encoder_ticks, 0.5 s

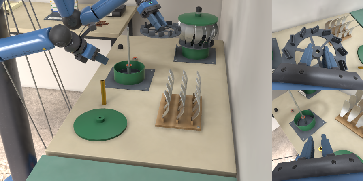R joints 3 -39 143 36 -68 131, 320 -103 205, 56 53 -64, 69 -73 0, 24. L joints 7 9 113 37 -88 137, 573 139 253, 52 -55 -66, -72 -69 1, 31. Torso joints 803. Base. Camera 424 -1307 750, 2 87 -50, 100 -3 -1
2077,1600,3670,2461,1272,3538,24,2127,2145,3336,2474,1048,3610,31,803,0,0,2048

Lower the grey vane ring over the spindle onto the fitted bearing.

2077,1598,3671,2461,1273,3537,24,2172,2070,3561,2587,855,3613,0,803,0,0,2048
